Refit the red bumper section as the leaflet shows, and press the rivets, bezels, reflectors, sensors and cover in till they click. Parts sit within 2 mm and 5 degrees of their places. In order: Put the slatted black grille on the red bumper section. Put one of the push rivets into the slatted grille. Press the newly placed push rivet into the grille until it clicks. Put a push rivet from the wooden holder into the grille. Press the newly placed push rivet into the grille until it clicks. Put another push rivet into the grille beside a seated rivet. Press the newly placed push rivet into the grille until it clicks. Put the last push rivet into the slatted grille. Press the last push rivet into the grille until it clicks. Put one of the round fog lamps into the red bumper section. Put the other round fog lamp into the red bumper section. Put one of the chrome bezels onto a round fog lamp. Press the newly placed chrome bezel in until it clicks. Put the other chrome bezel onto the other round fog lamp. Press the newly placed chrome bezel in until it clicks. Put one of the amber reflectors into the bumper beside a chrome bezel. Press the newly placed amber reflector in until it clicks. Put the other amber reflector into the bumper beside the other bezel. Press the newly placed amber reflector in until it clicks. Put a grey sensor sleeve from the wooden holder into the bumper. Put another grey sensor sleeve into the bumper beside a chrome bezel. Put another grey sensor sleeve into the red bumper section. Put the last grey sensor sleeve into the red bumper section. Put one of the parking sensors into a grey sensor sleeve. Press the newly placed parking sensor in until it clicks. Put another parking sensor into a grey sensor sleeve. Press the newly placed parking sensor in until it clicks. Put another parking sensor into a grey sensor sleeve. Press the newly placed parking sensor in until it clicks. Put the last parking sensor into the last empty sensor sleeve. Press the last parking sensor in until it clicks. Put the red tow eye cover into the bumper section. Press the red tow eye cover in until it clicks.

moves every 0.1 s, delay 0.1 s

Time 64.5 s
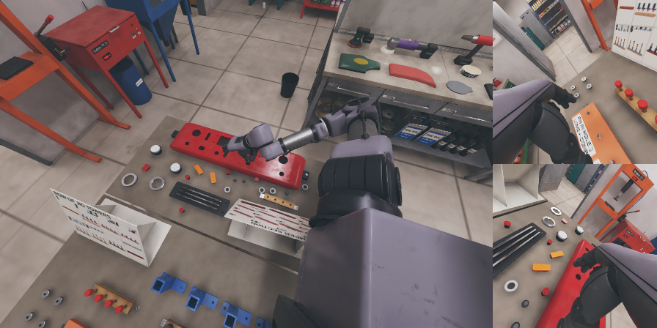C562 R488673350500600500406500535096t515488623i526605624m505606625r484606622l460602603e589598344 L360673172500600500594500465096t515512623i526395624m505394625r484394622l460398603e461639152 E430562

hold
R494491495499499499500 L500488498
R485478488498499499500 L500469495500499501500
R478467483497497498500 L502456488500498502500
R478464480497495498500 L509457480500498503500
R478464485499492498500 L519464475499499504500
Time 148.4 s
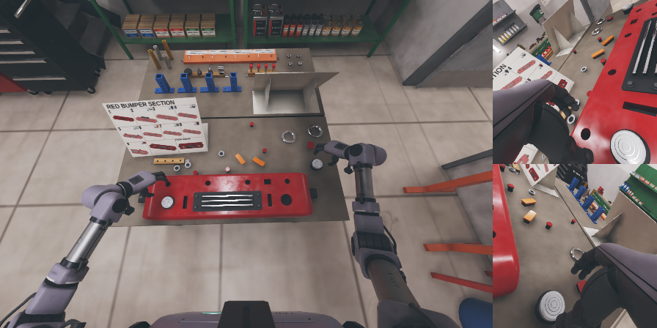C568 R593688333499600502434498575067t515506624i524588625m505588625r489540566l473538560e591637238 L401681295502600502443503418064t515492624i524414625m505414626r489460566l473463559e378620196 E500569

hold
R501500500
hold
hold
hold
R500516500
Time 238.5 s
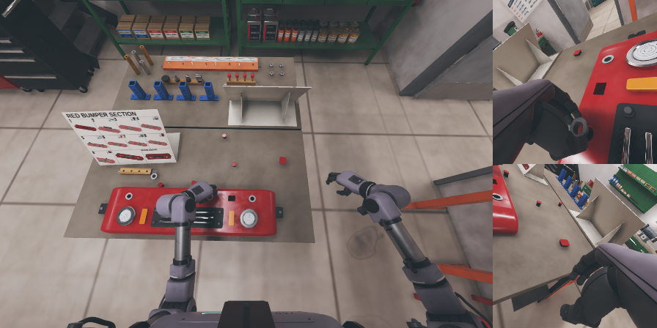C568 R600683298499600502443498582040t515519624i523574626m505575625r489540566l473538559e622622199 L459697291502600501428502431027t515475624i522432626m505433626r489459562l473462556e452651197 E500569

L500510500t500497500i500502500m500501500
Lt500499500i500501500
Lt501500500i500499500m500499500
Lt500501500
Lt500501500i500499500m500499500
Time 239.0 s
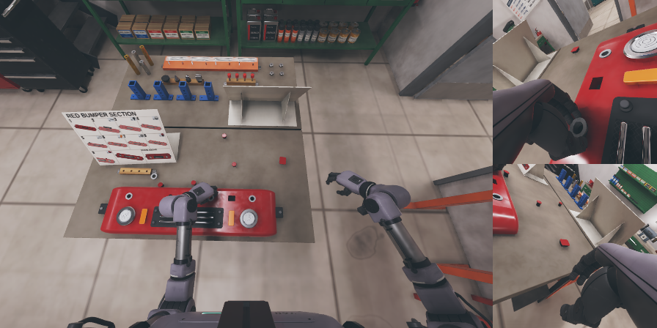C568 R600683298499600502443498582040t515519624i523574626m505575625r489540566l473538559e622622199 L459701291502600501428502431029t514475624i522431626m505432626r489459562l473462556e452651196 E500569

Lt500501500i500499500m500499500
Lt500503500i500497500m500497500
Lt500505500i500495500m500494500r500500501l500500501
Lr500501503l500501502
Lt501502500l500501502
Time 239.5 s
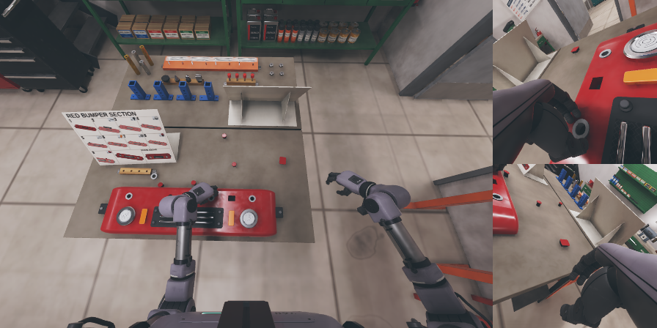C568 R600683298499600502443498582040t515519624i523574626m505575625r489540566l473538559e622622199 L459701291502600501428502431036t514479624i523427626m505428626r489459562l473462557e452651196 E500569

Lr500501502
L500498500r500500501l500500501
L498486501r500500501
L493475503t500501500
L477477509t500503500i500498500m500498500
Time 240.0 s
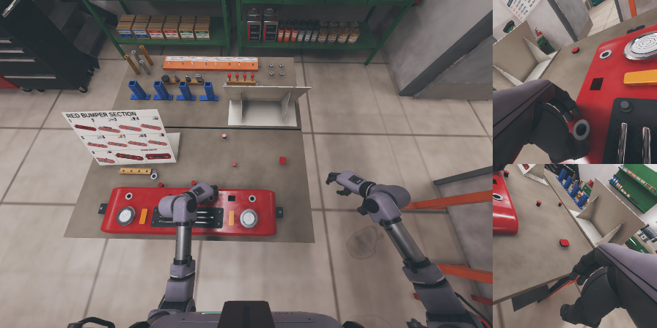C568 R600683298499600502443498582040t515519624i523574626m505575625r489540566l473538559e622622199 L459699291502600501428502431040t515481624i523425626m505425626r489460565l473462559e452651196 E500569

L461486515500499500500
L449494519500498500500
L447498519500498500500
L448500519500498500500
L448500520
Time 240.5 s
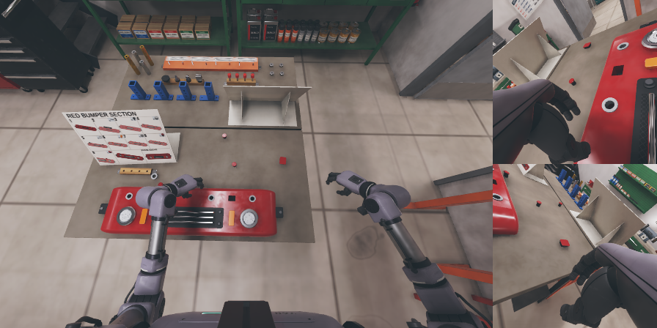C568 R600683298499600502443497582040t515519624i523574626m505575625r489540566l473538559e622622199 L440692298502600501429502430045t515483624i523423626m505424626r489460566l473462559e426649202 E500569

L448500520500498500500
L448500519
L449500519501498500500
L448500520
L448500520500498500500
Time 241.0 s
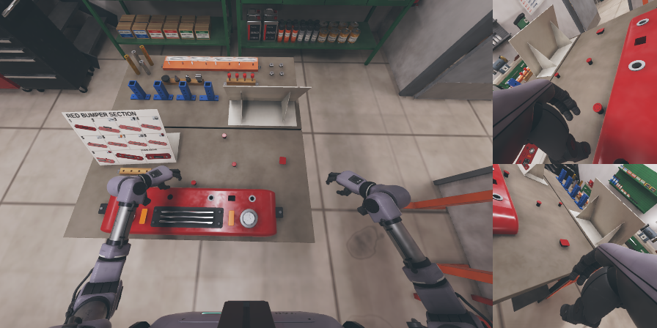C568 R600683298499600502443497582040t515519624i523574626m505575625r489540566l473538559e622622199 L413692308502600501431502428045t515483624i523423626m505424626r489460566l473462559e400639211 E500569

L448500519
L449500519500498501500
L453500518
L460500515
L471499511501499500500
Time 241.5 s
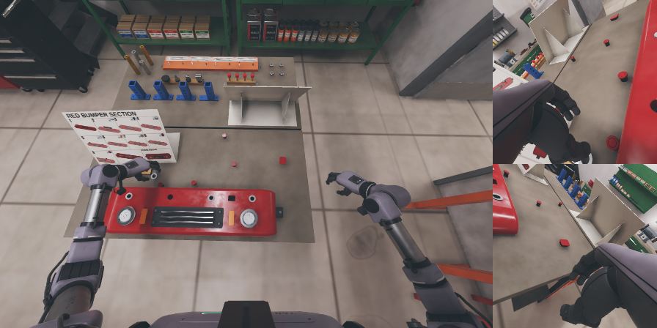C568 R600683298499600502443497582040t515519624i523574626m505575625r489540566l473538559e622622199 L387693318502600501433502426045t515483624i523423626m505424626r489460566l473462559e391630225 E500569

L485500505
hold
hold
hold
L499512500
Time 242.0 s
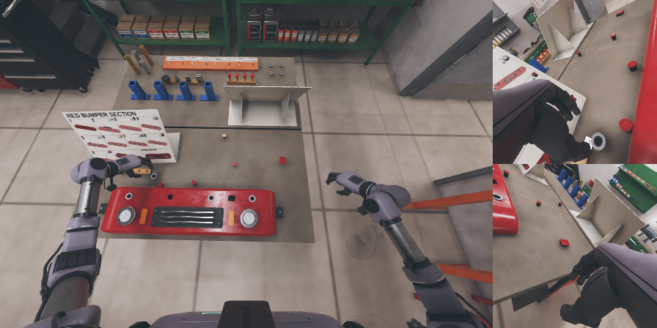C568 R600683298499600502443498582040t515519624i523574626m505575625r489540566l473538559e622622199 L379692321502600502434503425045t515483624i523423626m505424626r489460566l473462559e390628231 E500569

L499524500500500501500
L500533500
L501536500
L500533500
L500525500
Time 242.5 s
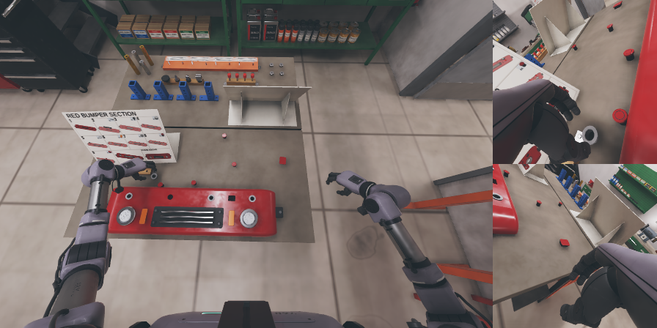C568 R600683299499600502443498582040t515519624i523574626m505575625r489540566l473538559e622622199 L379705321502600502434503425045t515483624i523423626m505424626r489460566l473462559e395631236 E500569

L499517501
L500512501
L500507500
hold
hold
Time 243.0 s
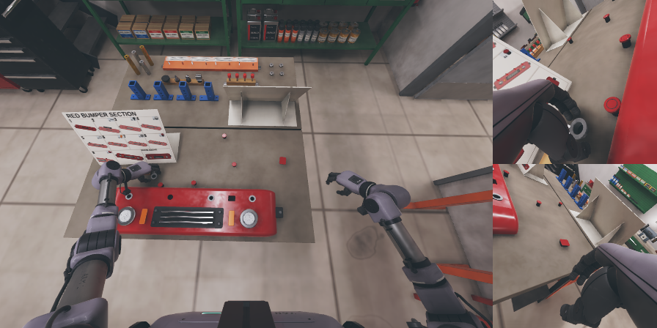C568 R600683299499600502443498582040t515519624i523574626m505575625r489540566l473538559e622622199 L379713321501600502434502425045t515483624i523423626m505424626r489460566l473462559e399631243 E500569

Lt500497500i500503500m500503500
L500500500t500494500i499507500m500506500
Lt500491500i499509500m500509500
Lt500490500i499507500m500510500
Lt500491500i499507499m500506499
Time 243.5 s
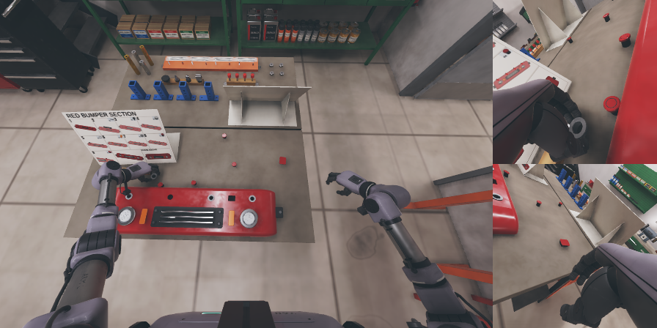C568 R600683298499600502443498582040t515519624i523574626m505575625r489540566l473538559e622622199 L379713321501600502434502425030t515476625i522431626m505431626r489460566l473462559e399631243 E500569

Lt500500499i500503499m500502499
Lt500498499i500503499r500500499l500500499
Lr500500498l500500498
L500499500i500501500
L500493500r500499498
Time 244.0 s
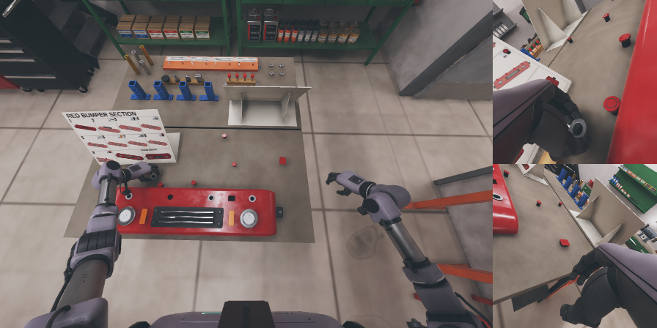C568 R600683298499600502443498582040t515519624i523574626m505575625r489540566l473538559e622622199 L379713321501600502434502425028t515476625i522434625m505433626r489460564l473462558e399631243 E500569

L500486500
L500478500
L500471500
L500466500
L500465500
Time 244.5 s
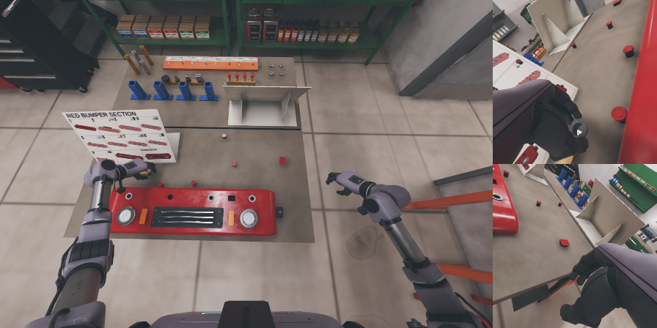C568 R600683298499600502443498582040t515519624i523574626m505575625r489540566l473538559e622622199 L379703321501600502434502425028t515476625i522433626m505433626r489459563l473462557e395631236 E500569

L500470500
L500478500
L501489500
hold
hold
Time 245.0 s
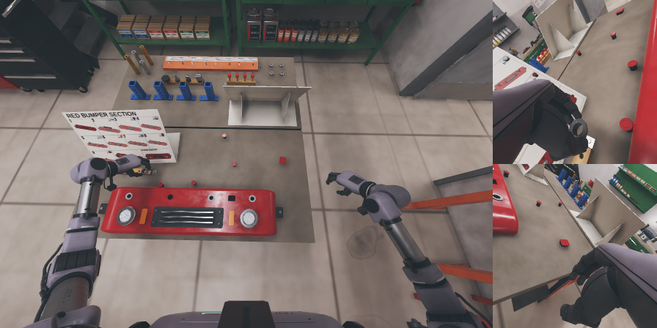C568 R600683298499600502443498582040t515519624i523574626m505575625r489540566l473538559e622622199 L379692321501600502434502425028t515476625i522433626m505433626r489459563l473462557e390628230 E500569

L500500500
L501500498
L509500491
L519500482
L528501473
L533500467
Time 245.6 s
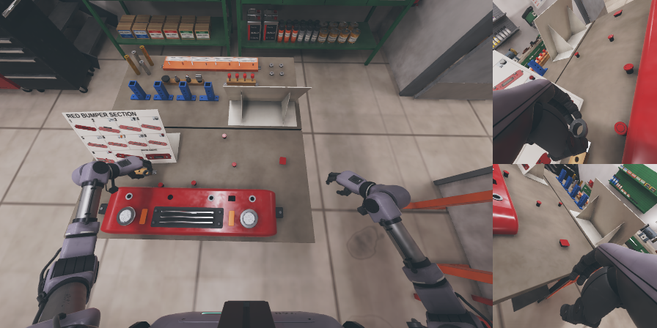C568 R600683299499600502443497582040t515519624i523574626m505575625r489540566l473538559e622622199 L383692318501600502434502425028t515476625i522433626m505433626r489459563l473462557e389629225 E500569

L535500465500500499500
L537500464
L537500465
L535500467
L528500474
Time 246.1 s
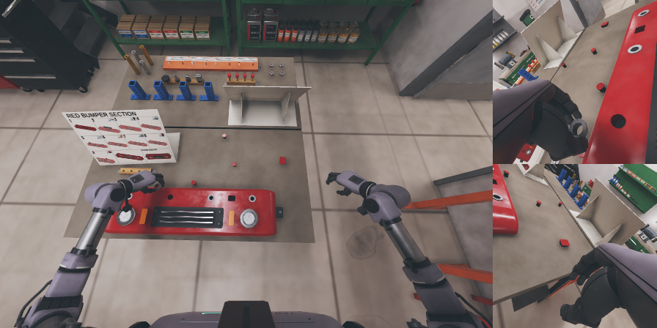C568 R600683298499600502443498582040t515519624i523574626m505575625r489540566l473538559e622622199 L401691300501600502434502425028t515476625i522433626m505433626r489459563l473462557e385627204 E500569

L520500481
L510500490
hold
L500500500
hold
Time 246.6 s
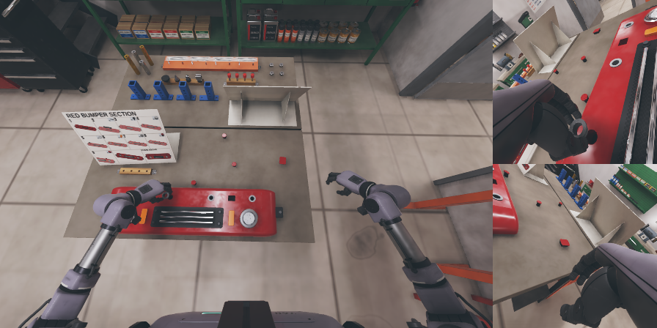C568 R600683299499600502443498582040t515519624i523574626m505575625r489540566l473538559e622622199 L410691292502600502434503425028t515476625i522433626m505433626r489459563l473462557e387626195 E500569

L500501500499500499500
L500509501
L500518501498500500500
L501520501
L500517500
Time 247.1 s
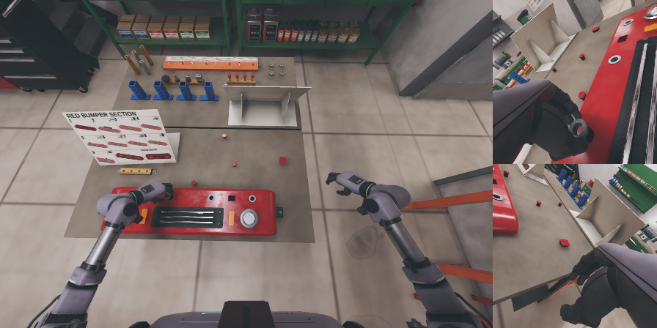C568 R600683298499600502443498582040t515519624i523574626m505575625r489540566l473538559e622622199 L410696292502600500434501425028t515476625i522433626m505433626r489459563l473462557e389629196 E500569

L499513500
L500511500t501497500l500500499
Lt500499500i500501500m500501500l500500499
Lt500501500i500499500m500499500l500500501
Ll500500501
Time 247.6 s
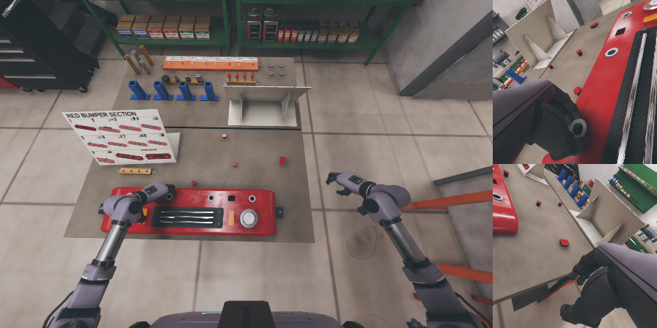C568 R600683298499600502443498582040t515519624i523574626m505575625r489540566l473538559e622622199 L410701292502600500434501425028t515476625i522433626m505433626r489459563l473462557e394633197 E500569

Lt500501500i500499500m500499500
Lt500501500i500498500m500498500
Lt500504500i500497500m500497500
Lt500505500i501493500m500494500r500500501
Li500495500r500501502l500500501
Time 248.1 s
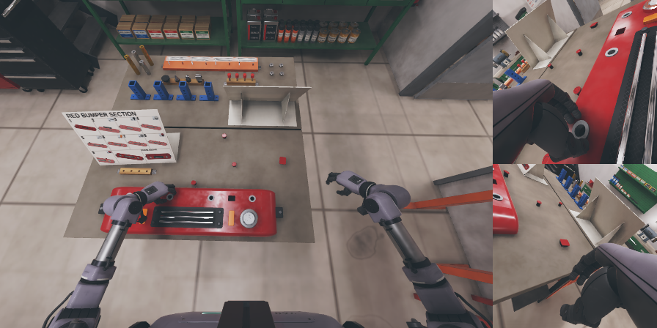C568 R600683298499600502443498582040t515519624i523574626m505575625r489540566l473538559e622622199 L410701292502600500434501425035t515479625i523430626m505430626r489459563l473462557e394633197 E500569

Lt500501500r500501502l500500502
Lt500499500r500500502
L500497500r500500501
L499487500r500500501
L498477502500501500500t500497500i500503500m500503500
L494477505500506500500t500496499m500502499
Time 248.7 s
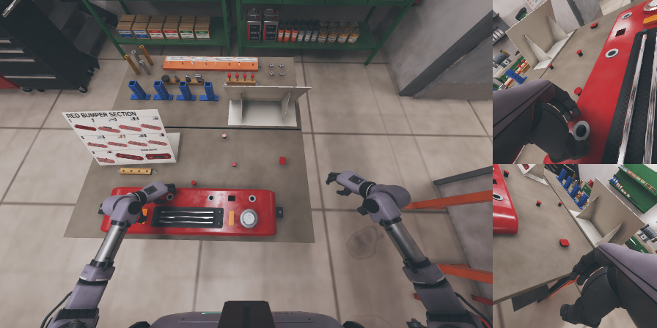C568 R600683298499600502443498582040t515519624i523574626m505575625r489540566l473538559e622622199 L410699292502600500434501425040t515481625i523426626m505426626r489460566l473462559e393632197 E500569

L490485509500511500500t501487498i499507499m500506498r500500498l500500499
L487494511500515499500t500499500i500502500m500501500r500500501l500500501
L486497513500517499500t500494499i500504499m500504499r500500499l500500499
L485499513500518500500t500504501i500498500m500499501r500500501l500500501
L485499513501518500500
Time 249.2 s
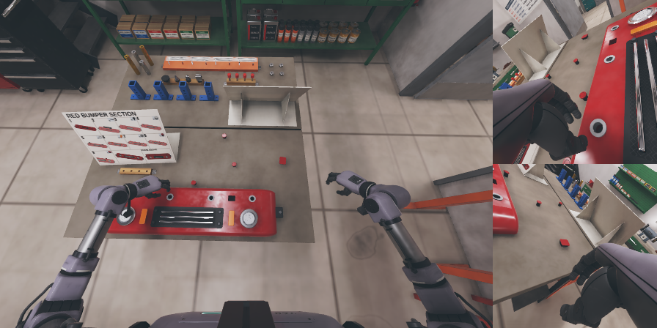C568 R600683298499600502443498582040t515519624i523574626m505575625r489540566l473538559e622622199 L405693296502600500421502439028t515473624i522431625m505430625r489460566l473462559e386627205 E500569

L486500513501517500500
L485500513500517500500
L485500514500518500500
L485500514500518500500
L486500513500517500500
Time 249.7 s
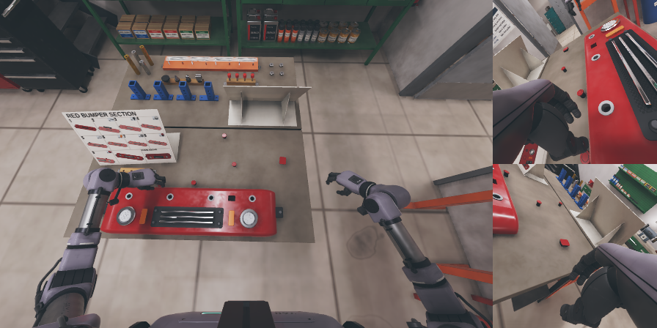C568 R600683299499600502443498582040t515519624i523574626m505575625r489540566l473538559e622622199 L397693303503600500406503467032t515476625i523429625m505429625r489460566l473462560e389630221 E500569

L487500512500516500500
L489500510500513500500
L491500507500509501500
L496500503500505501500
hold
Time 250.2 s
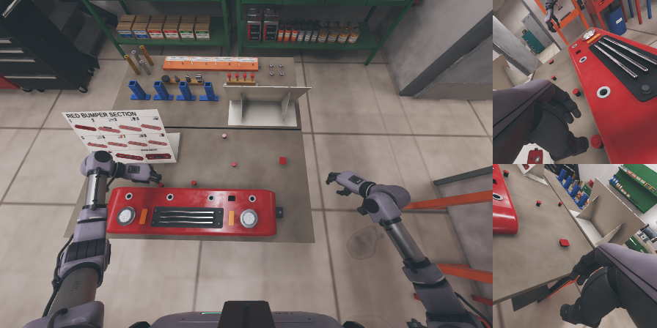C568 R600683299499600502443497582040t515519624i523574626m505575625r489540566l473538559e622622199 L391693309503600500400503492032t515476625i523429625m505429625r489460566l473462560e394630237 E500569

hold
L500515500
L501531500499499501500
L502538500
L500535501
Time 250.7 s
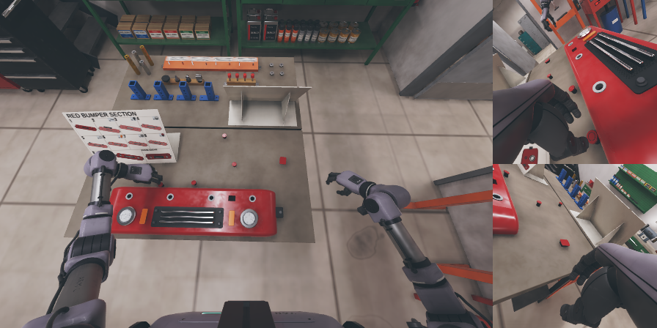C568 R600683298499600502443498582040t515519624i523574626m505575625r489540566l473538559e622622199 L390699309503600500400503493032t515476625i523429625m505429625r489460566l473462560e398631241 E500569

L499528501
L500519500
L500509499
L500503500
hold
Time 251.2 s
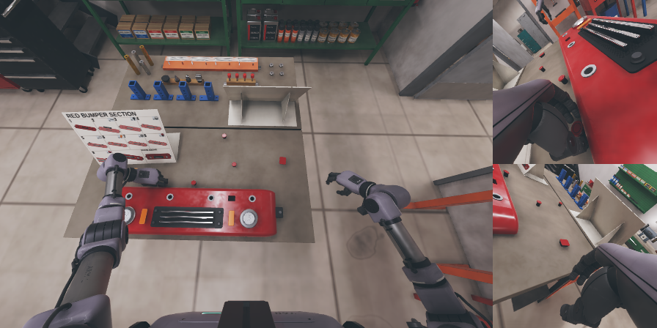C568 R600683299499600502443498582040t515519624i523574626m505575625r489540566l473538559e622622199 L391711309503600499400502493032t515476625i523429625m505429625r489460566l473462560e403630249 E500569

Lt500497500i500501500m500502500
Lt500494500i500505500m500506500
Lt500491500i499508500m500509500
Lt500495500i499510500
Lt499500500i500505500m500501500
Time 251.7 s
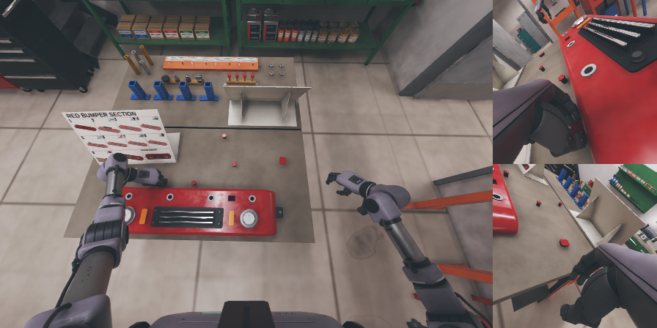C568 R600683299499600502443498582040t515519624i523574626m505575625r489540566l473538559e622622199 L391711309502600499400502493020t515470625i522435626m505436626r489460566l473462560e403630249 E500569

Lt500495498i500500499m500502498r500500499l500500499
Lt501493498r500500497l500500497
Lt501492498i500501499m500503499
L500499500t501494499r500500497l500500497
L500495500i500503500r500499498
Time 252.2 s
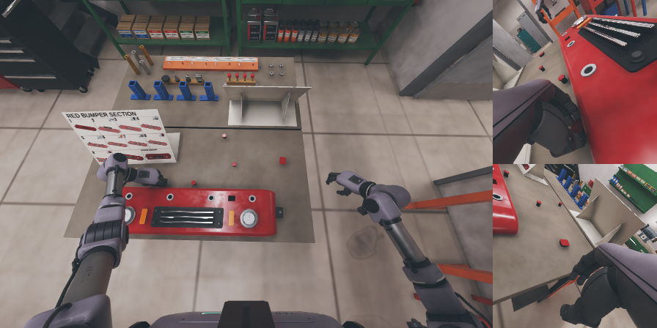C568 R600683299499600502443498582040t515519624i523574626m505575625r489540566l473538559e622622199 L390711309502600499400502493019t515470624i522435625m505436625r489460563l473462557e403630249 E500569

L501490501
L501481501
L501473500
L499466500m500504499r500500499l500499499
L500463500
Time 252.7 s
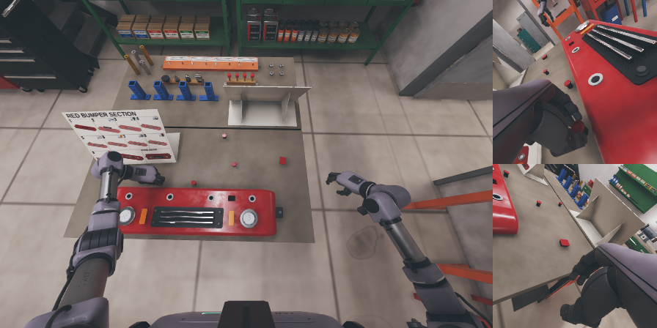C568 R600683298499600502443498582040t515519624i523574626m505575625r489540566l473538559e622622199 L391702309502600500400502493019t515470625i522435626m505436626r489459562l473462556e400631244 E500569

L500467500500500499500
L501476499
L500487500
L500496500
hold
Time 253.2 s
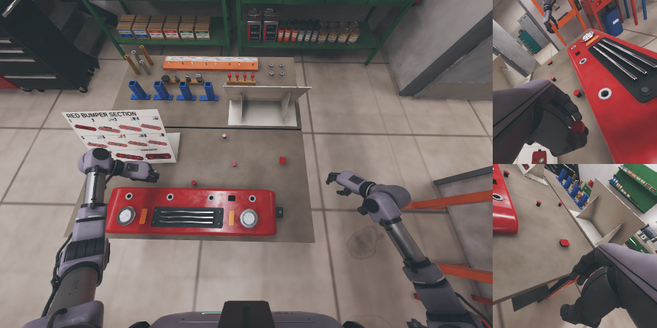C568 R600683298499600502443497582040t515519624i523574626m505575625r489540566l473538559e622622199 L391689309502600500400502493019t515470625i522435626m505436626r488459561l473461555e394629238 E500569

hold
L487500494500495500500
L473500486500490500500
L458500478500485500500
L454501476501482500500
L452501475501481500500
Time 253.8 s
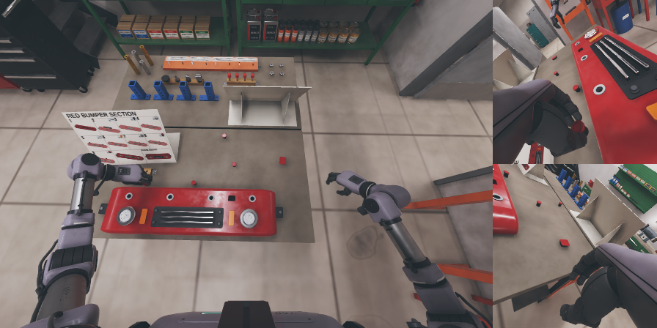C568 R600683298499600502443497582040t515519624i523574626m505575625r489540566l473538559e622622199 L381689304502600500402502481019t516470625i522435626m505436626r488459561l473461555e387625231 E500569

L454500475501482500500
L462500480501485500500
L471500485500489500500
L485500493500494500500
L495500498
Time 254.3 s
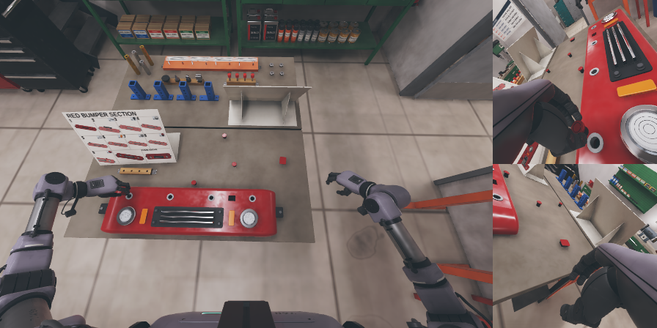C568 R600683298499600502443497582040t515519624i523574626m505575625r489540566l473538559e622622199 L360690293502600501411503454019t516470625i522435626m505436626r488459561l473461555e375614220 E500569

hold
hold
hold
L500511499
L500521499
L502523500
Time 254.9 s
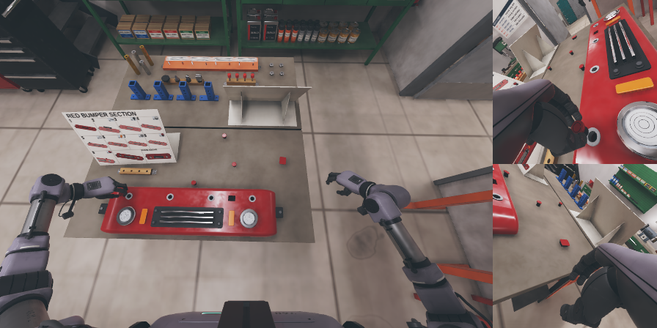C568 R599683298499600502443497582040t515519624i523574626m505575625r489540566l473538559e622622199 L359691293502600501412502452019t516470625i522435626m505436626r488459561l473461555e375614220 E500569

L501518500
L499515500
L500513500t500496499m500502499
Lt500499500i500501500m500501500
Lt500501500i500499500m500499500
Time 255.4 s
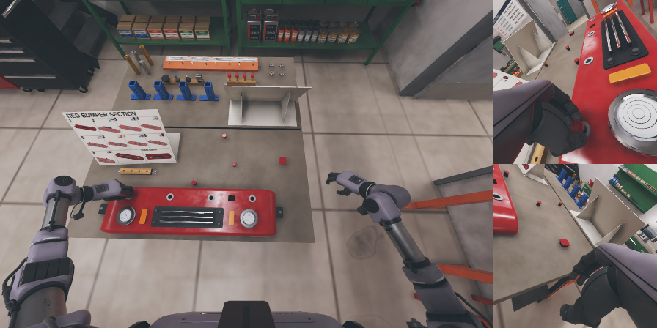C568 R600683299499600502443498582040t515519624i523574626m505575625r489540566l473538559e622622199 L359700293503600501412503452019t515470625i522435626m505436626r488459561l473461555e380620226 E500569

hold
L499499500t500501500i500499500m500499500
L500495500i500498500m500499500
L500490500t500497500i500503500m500503500r500501505l500501505
L500492499t500493500i499506500m500506500
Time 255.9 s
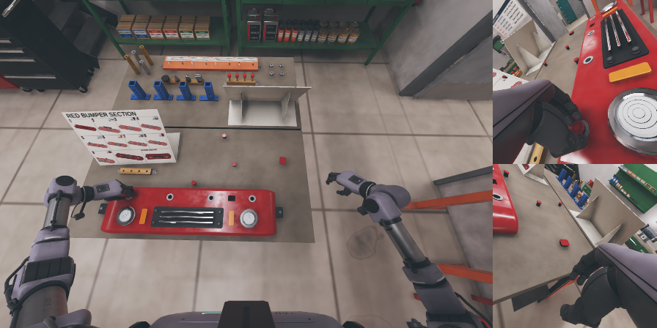C568 R600683299499600502443498582040t515519624i523574626m505575625r489540566l473538559e622622199 L359700293502600501412503452023t515472625i522434626m505435626r488459561l473461555e380620226 E500569

L500496500i499507500m500506500
Lt500497499i500502499m500502499
Lt500494499i500504499m500504499r500500499l500500498
L500502500t500498500m500502500r500500501l500500499
L500505500t500496500i500504500m500505500r500500501
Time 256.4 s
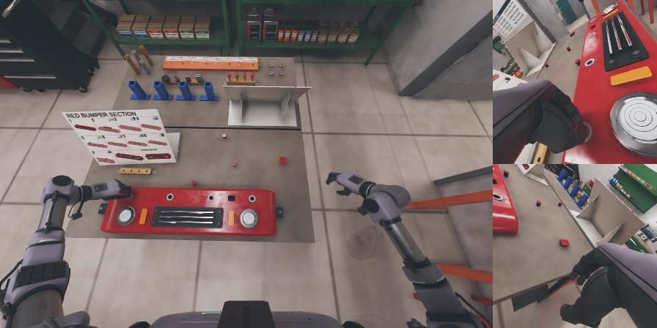C568 R600683299499600502443498582040t515519624i523574626m505575625r489540566l473538559e622622199 L359698293502600501412503452009t515464624i522440625m505441625r489460565l473462559e379618224 E500569

L500507500t500496500i500504500m500505500l500500501
L500507500t500496500i500504500m500505500
L501505500t500499500i500504500m500504500
Lt500498499i500501500m500501500
Lt500494498i500501499m500501499r500500498l500500499
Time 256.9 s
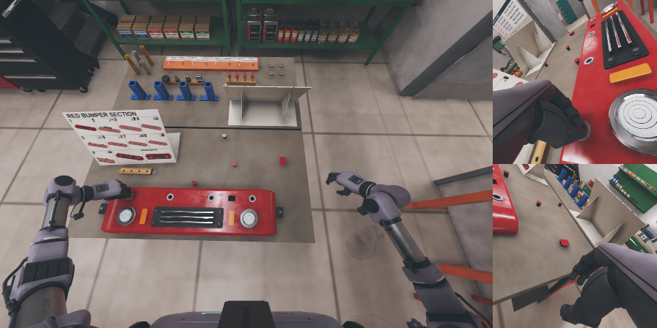C569 R597686291499600502443497582040t515519624i523574626m505575625r489540566l473538559e619625191 L356703286502600501412503453000t516461625i521447625m505448625r489460566l473462559e377622219 E500569

Lr500500497l500500498
L501502499t500494498l500500498
L503490500t500501499i500497500m500495500r500500499
L509478502t500511500i501488501m500485501r500500502l500500501
L525478507500501500500t500519501i502484501m500482501l500500502
